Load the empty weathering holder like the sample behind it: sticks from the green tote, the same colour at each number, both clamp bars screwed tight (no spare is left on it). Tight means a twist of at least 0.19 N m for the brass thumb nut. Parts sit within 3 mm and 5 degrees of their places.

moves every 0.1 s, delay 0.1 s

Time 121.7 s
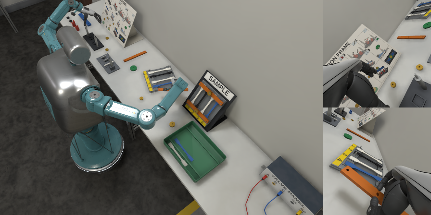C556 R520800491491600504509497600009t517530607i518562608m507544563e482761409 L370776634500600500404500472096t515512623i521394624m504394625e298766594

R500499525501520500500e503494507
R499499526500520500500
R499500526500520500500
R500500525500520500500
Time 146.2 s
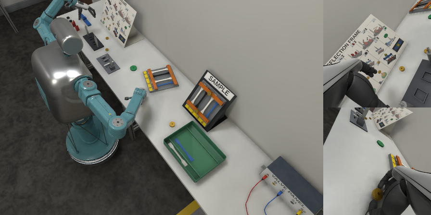C556 R467820484499600500509500600021t517522607i517572608m507543574e445756394 L356776652500600500404500472096t515512623i521394624m504394625e284766612

Rt500503500i500497500
Rt500505500i500495500
hold
Ri500495500
Ri501495500
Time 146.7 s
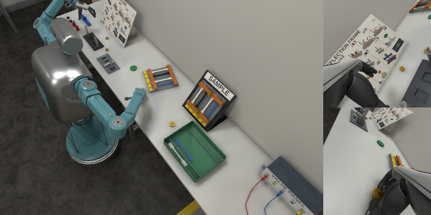C556 R467820484499600500509501600014t517526607i517568608m507543574e445756394 L356776652500600500404500472096t515512623i521394624m504394625e284766612

Rt501501499i501495500
Rt500498499i500500499
Rt500501499i500499499m500500498
Rt500503499i500498499m500500497
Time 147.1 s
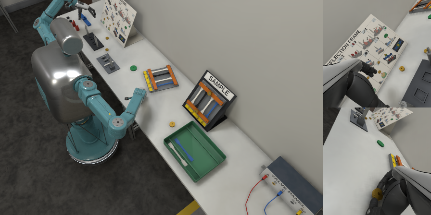C556 R467820484499600500509501600013t517526606i518565607m507543574e445756394 L356776652500600500404500472096t515512623i521394624m504394625e284766612

Ri500497499m500500497
Rt500504499i500496499m500500497
Ri501495499m500500497
Rm500500497
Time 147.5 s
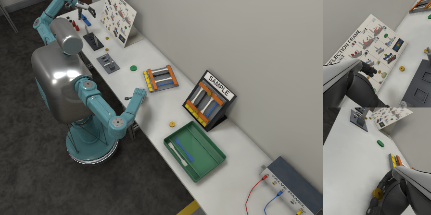C556 R467820484499600500509501600011t517528606i518564608m507544570e445756394 L356776652500600500404500472096t515512623i521394624m504394625e284766612

Rm500500497
R500499500m500500497
R501497501t500502499i500496498m500500497
R503492503t500501500i500497499m500501498
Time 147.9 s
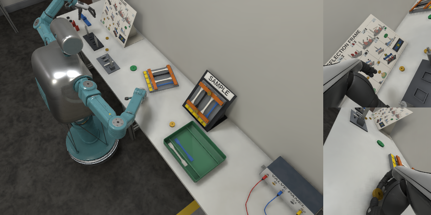C556 R467820484500600500509501600010t517528606i518564608m507544566e445756394 L356776652500600500404500472096t515512623i521394624m504394625e284766612

R508485507m500501500
R514479513t500501499m500500502
R520473519
R525471524
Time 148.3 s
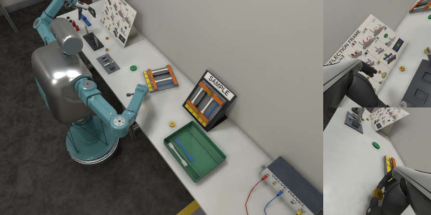C556 R472812489499600499509501600011t517528607i517564608m507544567e449757398 L356776652500600500404500472096t515512623i521394624m504394625e284766612

R529473528e525500526
R532479530e527498533
R534486532e526498535
R535493533
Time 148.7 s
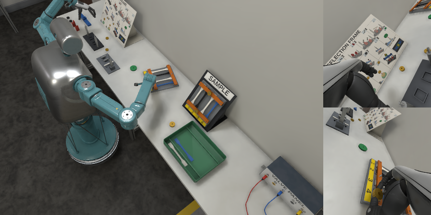C556 R485803501499600499509501600011t517528606i517564608m507544567e460757411 L356776652500600500404500472096t515512623i521394624m504394625e284766612

R537497534500500499500i501496498
R537500535t500502499i501495498m500500499
R537501535m500500498
R537503535t500503499m500500497
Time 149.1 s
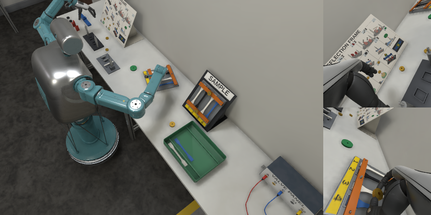C556 R499802514499600499508501600011t517528606i518564608m507544567e467758424 L356776652500600500404500472096t515512623i521394624m504394625e284766612

R537505534i501495498
R535507532m500501498e508501549
R532508529
R525506523
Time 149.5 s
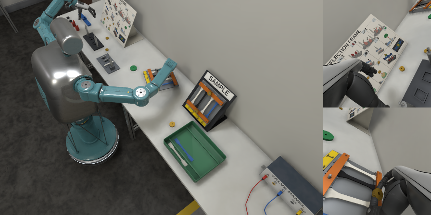C556 R515804529499600499508501600011t517528607i518564608m507545564e473759450 L356776652500600500404500472096t515512623i521394624m504394625e284766612

R517506515
R510503508
hold
Rt500502499m500500499
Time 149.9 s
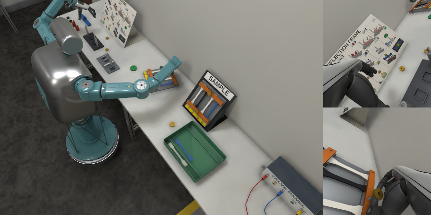C556 R520806534499600499508501600011t517528607i518564608m507545564e472760458 L356776652500600500404500472096t515512623i521394624m504394625e284766612

Rt500501499i500497498m500500501
Rm500499502
R500501500m500499503
R500503500m500499503
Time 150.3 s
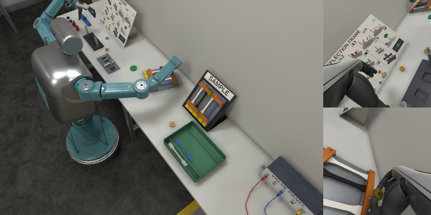C556 R520805533500600499509501600011t518528607i518564608m507544565e472760458 L356776652500600500404500472096t515512623i521394624m504394625e284766612

R501506500
R501508500
R500509500
R500508500
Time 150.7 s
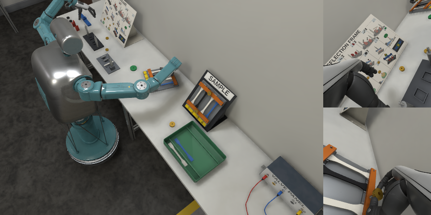C556 R520809533500600499509501600011t518528607i518564608m507544567e472761458 L356776652500600500404500472096t515512623i521394624m504394625e284766612

R500506500
R500503500501500500500
R500502500
R500502500
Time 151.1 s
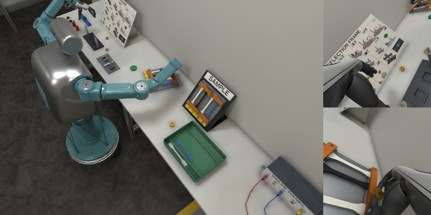C556 R520810533500600500508500600011t518528606i518564607m507544567e472762458 L356776652500600500404500472096t515512623i521394624m504394625e284766612

hold
hold
R500501500500503500500
R500502500500505500500i501496499
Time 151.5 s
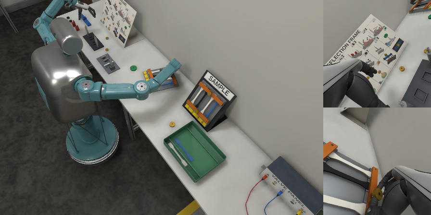C556 R520811533500600500510500599011t518528607i518564607m507544567e472762457 L356776652500600500404500472096t515512623i521394624m504394625e284766612

R500503499500507500500
R501503499500509500500
R501502499500515500500t499501499m500500499
R501501499500523499500e501491484
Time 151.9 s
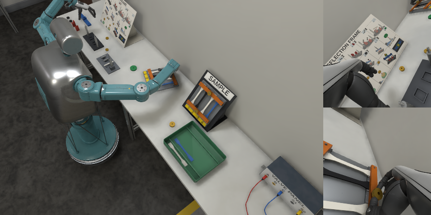C556 R520812533500600500524500597011t518528607i518564608m507544567e472762454 L356776652500600500404500472096t515512623i521394624m504394625e284766612

R501500499500533500500t499502499i500495498
R500500499500539500500t499503499m500501498
R500501499500543500500t500504499i501494498e500503499
R500500499500548500500t500505498i501493497m500501498
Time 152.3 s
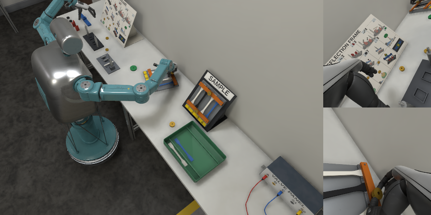C556 R520812533500600499570500572011t517528607i518564608m507544565e472759450 L356776652500600500404500472096t515512623i521394624m504394625e284766612

R500500499500552500500m500500498
R500500500500555500500
R500500500500556499500m500500499
R500500500500555499500
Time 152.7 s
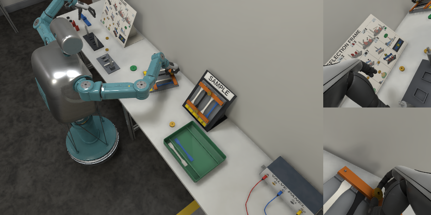C556 R520812533500600500600500503011t517528607i518563607m507545563e472760462 L356776652500600500404500472096t515512623i521394624m504394625e284766612

R500500500500551499500t501503499i501496499
R500500500500541500500t500501500i500499500
R500500500500524500500t500499500i500501500
R500500500500499500500t500498500i500501500
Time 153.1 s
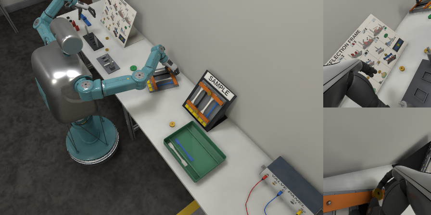C556 R520812533500600500585500448012t516528607i518564608m507545563e468761479 L356776652500600500404500472096t515512623i521394624m504394625e284766612

R501501499500476500500t500497499i500502499e509497473
R501501499500457501500t500497499i500502499
R501500500500446501500t499495500i499504499
R501500500500442501500t499496500
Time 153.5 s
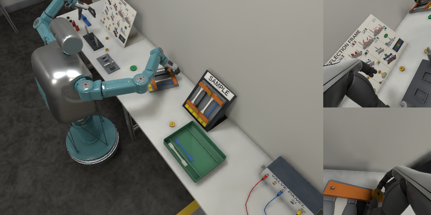C556 R520812533500600499600500498017t516524607i517567607m507545563e472761463 L356776652500600500404500472096t515512623i521394624m504394625e284766612

R500500501500443501500t500499500i500503500m500499504e503499457
R500500501501447500500m500498507
R500499501502451500500t501502500i500499501m500499511e501498480
R501500501501454501500t501505500i500496501
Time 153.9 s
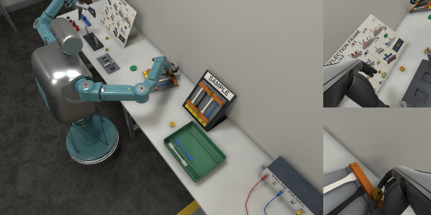C556 R520812533500600499574501568019t516523607i517570607m507543570e472761450 L356776652500600500404500472096t515512623i521394624m504394625e284766612

R501499501501456501500t501505500
R501500502501458501500i501495500
R501499501501463500500t500503500
R500499501501473500500t500499500i500499500
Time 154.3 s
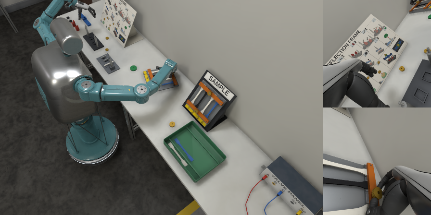C556 R521812533500600499529501596012t517527607i518565608m507543574e472763452 L356776652500600500404500472096t515512623i521394624m504394625e284766612

R499500500500496500500t500500499i500498499m500500499
R500500500500518499500t500502498i501495498m500500497
R500500499500533499500i501496498e501490479
R500500499500540500500t500503499m500500497
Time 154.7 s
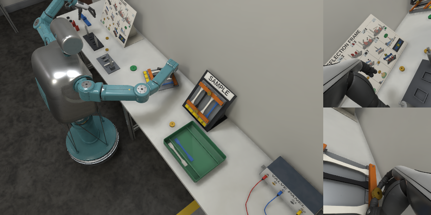C556 R521812533500600499538501592011t517528606i518564608m507543572e472762452 L356776652500600500404500472096t515512623i521394624m504394625e284766612

R499500499500544500500t500503499i500495498m500500497e500501493
R499500499501547500500m500500497e499513503
R500500500501550500500t501506498i501492497m500500497
R500499500500554499500m500500497
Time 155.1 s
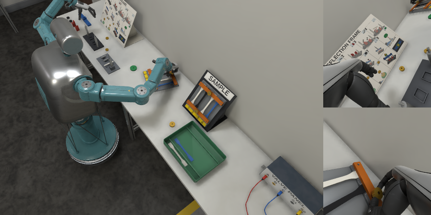C556 R520812533499600500587501549010t517528606i518564607m507544569e472764452 L356776652500600500404500472096t515512623i521394624m504394625e284766612

R500499500500557499500m500500497
R500499500500559500500t501505498i501494498m500500497
R499499500500556500500t501503499i501496499
R499499500499546500500t500501499i500499499m500500501e488496550
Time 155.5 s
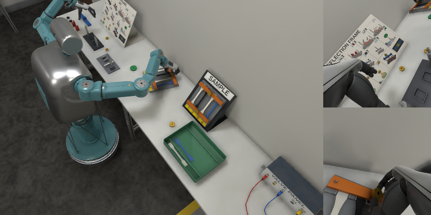C556 R520812533500600501596500471010t517528607i518563608m507544565e470765470 L356776652500600500404500472096t515512623i521394624m504394625e284766612

R500500500499531500500t500500499i500500499m500500502
R500500500499505500500t500498499i500501499
R501500500499481500500t500498500i500502500
R501500500499460501500t500497500i500502500
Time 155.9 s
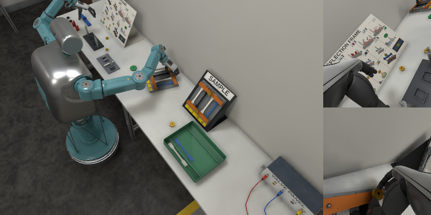C556 R520812533501600500591499459013t517526607i518565608m507544567e469764475 L356776652500600500404500472096t515512623i521394624m504394625e284766612

R501501500500448501500t499495501i499504500e512499449
R500501499500443501500t499496500
R500500499500443501500
R500500500500446501500t501501499i500502500m500500504
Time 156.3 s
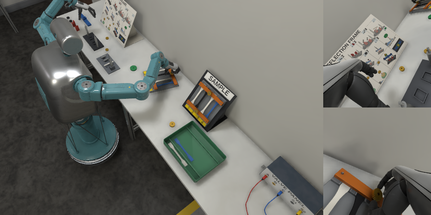C556 R520812533500600499597500525019t516522607i517569608m507544567e472764459 L356776652500600500404500472096t515512623i521394624m504394625e284766612

R500500501501449501500i500499500m500500507e500497478
R501500501501452501500t501505499i501495500
R501499501501454501500t501505500
R501500501501456501500i500496500
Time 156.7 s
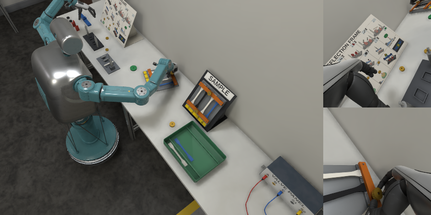C556 R520812533500600499549501587014t517525606i518566608m507543574e472764451 L356776652500600500404500472096t515512623i521394624m504394625e284766612

R501500501501462500500t500503500i499500500
R500500501500473500500t499500500i500499500
R500500500500495500500t499500499i500497499
R500500500500517500500t500502498i501494497m500500497
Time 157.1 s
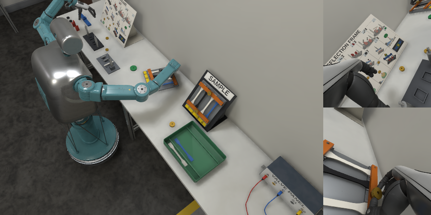C556 R521812533500600500516500599013t517526607i517565608m507544574e472766457 L356776652500600500404500472096t515512623i521394624m504394625e284766612

R500500499500533500500t500504498e501493477
R499500499500541499500i501495498m500500497
R499499499500544499500t501504499m500500497
R499499499501547500500t501505498i501493498m500500497
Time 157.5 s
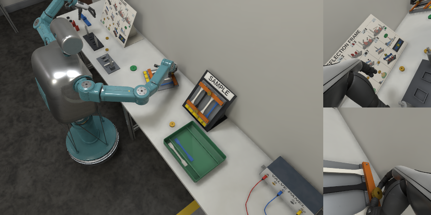C556 R521812533500600499564500577010t517528606i518564607m507544570e472763450 L356776652500600500404500472096t515512623i521394624m504394625e284766612

R499500500501550500500m500500497
R499500500500553500500m500500497
R500499500500556500500
R500499501500557500500t500503499i501494498m500500497
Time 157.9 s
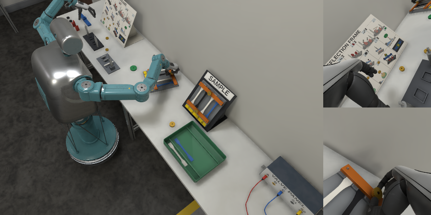C556 R520812532500600500599500512010t517529606i518563608m507544566e472763459 L356776652500600500404500472096t515512623i521394624m504394625e284766612

R500499501499554499500m500500497
R500500500499544500500t501502498i501495498
R500500500499531500500t501502498i501496498m500501498
R500500500500516500500m500501500
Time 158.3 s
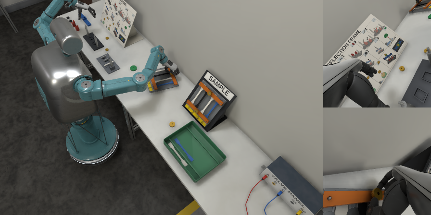C556 R520812533500600500588500452010t517528607i518563608m507544563e468764477 L356776652500600500404500472096t515512623i521394624m504394625e284766612

Rt501501499i501497499
Rm500500502
hold
hold
R500500500499502501500t500501499i500498499
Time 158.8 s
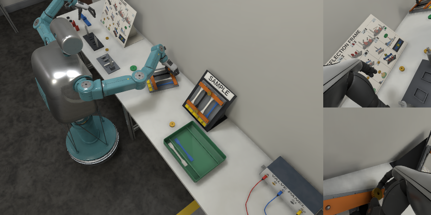C556 R520812533501600500585499448011t517528607i518564608m507544565e468764479 L356776652500600500404500472096t515512623i521394624m504394625e284766612

R500500500500505501500t500499500i500501500m500500499
R501500500500496501500
R501500500500482501500t500498500i500502500e507497481
R501501500500466501500t500497500i500502500
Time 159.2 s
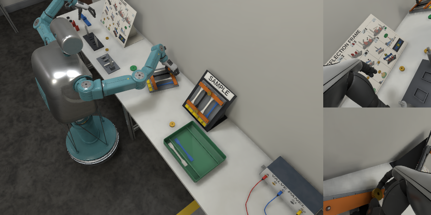C556 R520812533501600500589499455013t517526607i518565608m507544564e468763476 L356776652500600500404500472096t515512623i521394624m504394625e284766612

R501501500500452501500t500495501i500504500
R500502499499444501500t500496500i499505499m500499504
R500500500500442501500t500498499i499503499m500499507e506499452
R500500500501444501500t500501499m500499507
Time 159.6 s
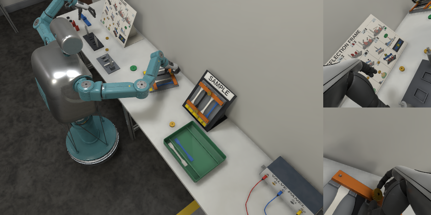C556 R520812533500600499596500527020t517522607i517570608m507543568e472763457 L356776652500600500404500472096t515512623i521394624m504394625e284766612

R500500500501448501500m500500506
R501500500501451501500t500505500i500496500m499500504e500498486
R501500501501454501500t501505500i500495500
R502499501501456500500
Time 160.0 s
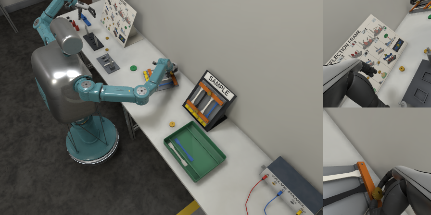C556 R521812533500600499555501583014t517526607i517567608m506543574e472763450 L356776652500600500404500472096t515512623i521394624m504394625e284766612

R500500501500460500500t501503500i501496500
R500499501500466500500t500499500i500499500
R500500501501484500500t499499499i500498499
R500500500501508500500t500502498i501496498m501500497
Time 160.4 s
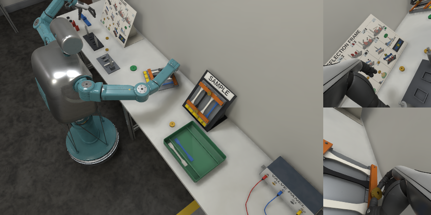C556 R521812533500600500514500599013t517526607i517565608m506543574e472765457 L356777652500600500404500472096t515512623i521394624m504394625e284766612

R500500499500527500500i501495498
R500500499500538500500i500497499m500500497
R499500499500542500500t500502499i500496498m500500497
R499500499500546500500t500503499i501495498m500500497e500505499
